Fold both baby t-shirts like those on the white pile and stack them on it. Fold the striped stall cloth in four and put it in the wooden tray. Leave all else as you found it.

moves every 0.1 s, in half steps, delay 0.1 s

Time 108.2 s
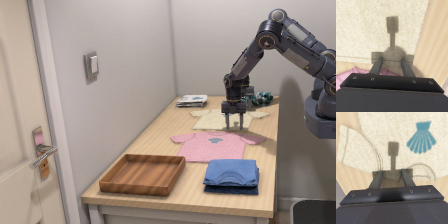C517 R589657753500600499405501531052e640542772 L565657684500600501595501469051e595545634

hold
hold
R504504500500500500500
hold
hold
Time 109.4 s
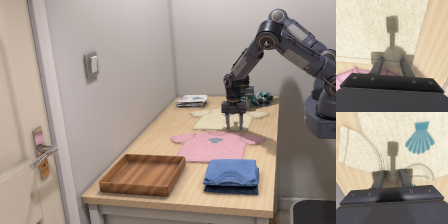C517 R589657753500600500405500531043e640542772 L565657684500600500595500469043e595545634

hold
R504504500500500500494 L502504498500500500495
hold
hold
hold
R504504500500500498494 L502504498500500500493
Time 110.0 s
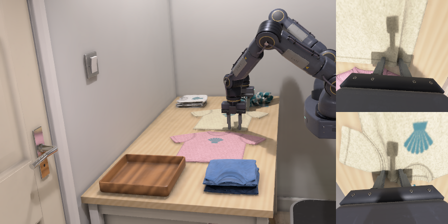C517 R589657753499600500405499531037e640542772 L565657684500600500595500469038e595545634

hold
hold
hold
R504506500500500500495 L502504500500500500495
hold
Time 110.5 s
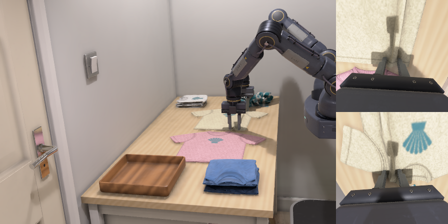C517 R589657753500600500405500531027e640542772 L565657684500600500595500469027e595545634

R504504500
hold
R504504498500500498493 L502504498500500500493
hold
hold
hold
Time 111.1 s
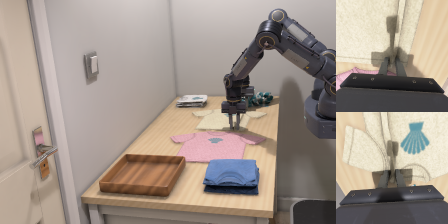C517 R589657753500600500405500531020e640542772 L565657684500600500595500469020e595545634

R504506500500500500495 L502504498500500500495
R504504500
R504504500
hold
R504504500500500498494 L502504498500500500494
hold
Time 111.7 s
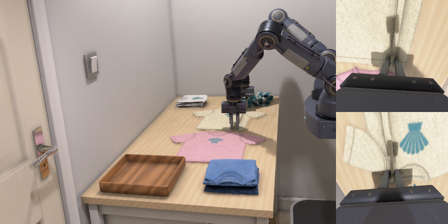C517 R589657753499600500405500531016e640542772 L565657684500600500595500469016e595545634

hold
hold
R502506500500500500497 L502506500500500500497
L502504500500500500497
R504504500
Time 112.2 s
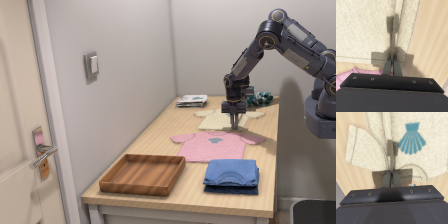C517 R589657753500600500405500531006e640542772 L565657684500600501595500469006e595545634

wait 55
R504500500 L502498498
R504492500 L502490498
R504476498 L504476498
R504460498 L504460498
R504448498 L506448498
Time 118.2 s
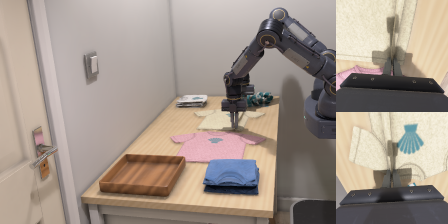C517 R589654753500600500405500531005e642541772 L566654683500600500595500469005e596543633

R504444498500502500500 L508444498
R506442496 L510442498
R510444496 L512442496
R514444496 L516444494
R516444496500498498500 L520446494
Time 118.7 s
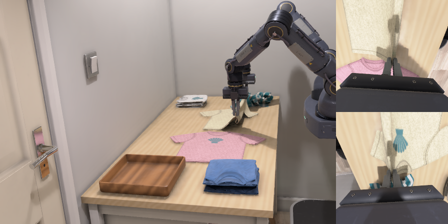C517 R591639752500600500405500532005e650533770 L568639683500600501595501469005e603536629

R520444494 L524444494
R524444492 L528444490
R528448492 L530448490498498500500
R530448490 L530448490
R532448490500498500500 L532448490
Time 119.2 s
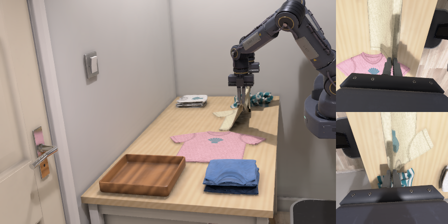C517 R597624751500600500405501531005e661526768 L575624681499600500595501470005e612528624

R532450490 L534450490
R534452490 L536452490
R532456490 L536456490500498498500
R532456490 L536456488
R534458490500498500500 L536458488
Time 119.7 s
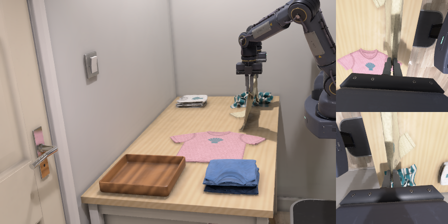C517 R605611748500600500405500530005e673520765 L584611678500600500596500470005e623521619

R538458490 L538458488
R538460488 L540460488
R540460488 L542460488500498500500
R542460488 L544460488
R544462488 L546462486
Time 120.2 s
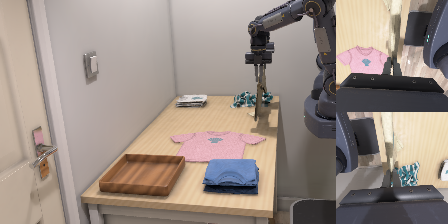C517 R615600745500600500404500529005e687516761 L594600675500600500596500471005e635517613

R546464486500498498500 L546464484
R546466486 L548466486
R546466486 L550468486
R546470486 L548470486
R540476488 L540476488500498500500
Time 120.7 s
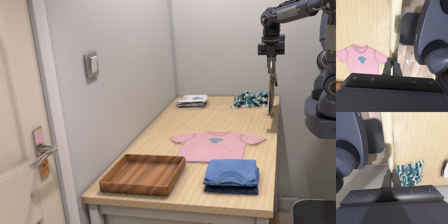C517 R627590742500600500404500528005e701515756 L607590671500600500596500471005e648515608

R528484492 L528484492
R518490496 L518490494
hold
hold
L502500500
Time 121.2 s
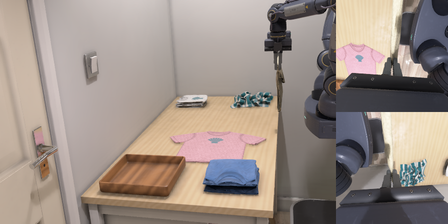C517 R633587740501600500404501528005e708516754 L612587669500600500596500472005e655515605

hold
hold
hold
hold
hold
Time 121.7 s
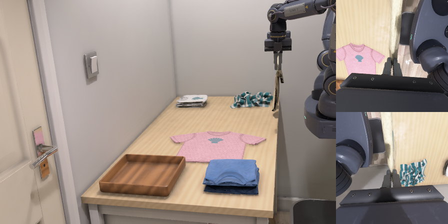C517 R633587740501600500404501528005e708515754 L612587670500600500596500472005e654515605

hold
hold
hold
hold
hold
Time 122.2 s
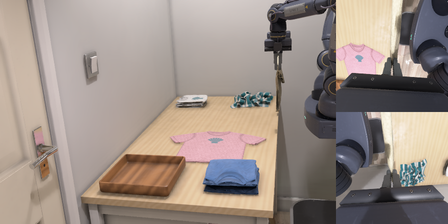C517 R633588740501600500404501528005e708515754 L612587670500600500596500472005e654515605

hold
hold
hold
hold
R500504500 L498504500
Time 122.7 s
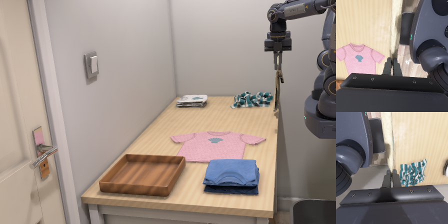C517 R633588740501600500404501528005e708515754 L612587670500600500596500472005e654515605

R496510500500498502500 L494510500
R486518504 L486518502
R478524506 L478526504
R468526508 L468526510
R460524512 L460524512
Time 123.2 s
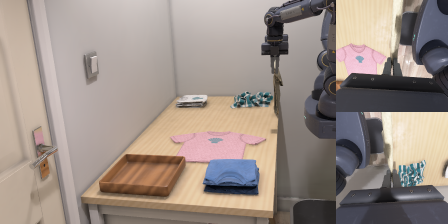C517 R629592741500600500404500528005e705515755 L608592670500600500596500472005e651515606

R454520514 L454520512
R454520512 L454518512
R454522512 L454522514
R456524512 L456524512
R460526512 L460526510
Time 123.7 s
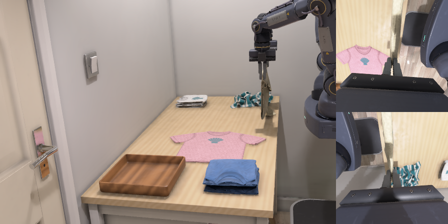C517 R616599745500600500404501528005e690516760 L595599674500600500596500472005e639516612

R462528512 L460528510
R462530510 L462530512
R460532510 L462532512
R460532510 L462532510
R462532512 L462532510
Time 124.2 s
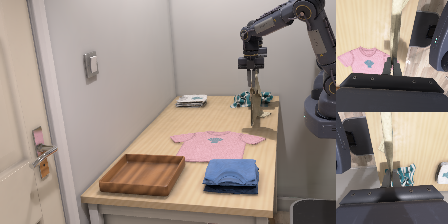C517 R605607748500600500404500528005e677519764 L584607678500600500596500472005e627520617

R462532512 L460532512
R462532510 L462532510500500500500
R462530510 L462532510
R464530510 L462532510
R462532510 L462532510500500500500
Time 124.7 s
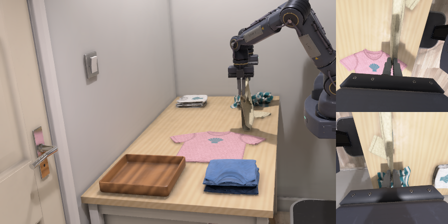C517 R594616751500600500404500528005e664524767 L573616681501600500596499472005e616525622

R462534512500500500500 L462532510
R462534512500500498500e452532514 L462532512500500498500
R464532510500500498500e454534512 L464532512
R464532510500500498500 L464532510500500498500
R462532510 L462532510
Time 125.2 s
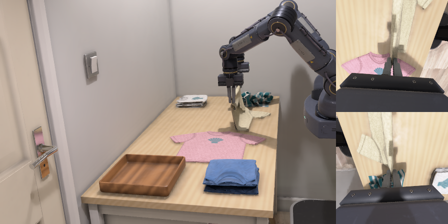C517 R583626755502600499404502527005e652532770 L562626684502600500596498472005e606532628

R462530510500500498500 L462532510498500498500
R464532510 L464534510
R464532510500500498500 L464532510500500498500
R464532510500500498500 L464530510500500498500
R462532510498500498500 L462532510500500498500
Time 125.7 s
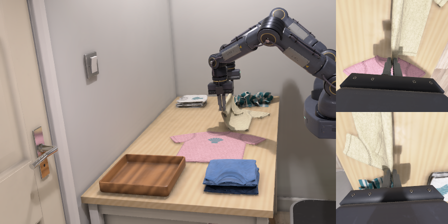C517 R572635758505600499404505528005e640541770 L551635687505600499596495472005e597542634

R462532512498500498500 L462532510500500498500
R462530512500500498500 L462532510500500498500
R464530510500500498500 L462532510498500498500
R464530510500500498500 L464530510498500498500
R462532510500500498500 L464530512500500498500
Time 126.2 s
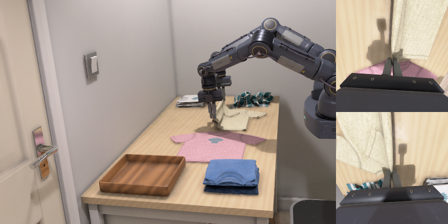C517 R561644761507600498404508527005e630553769 L540644690508600497596492472005e590554641

R460532510500500498500 L462532510500500496500
R464530510500500496500 L462530510
R468528510 L466528510500500498500
R472524508498500498500 L472522508498500498500
R480514504 L482516504
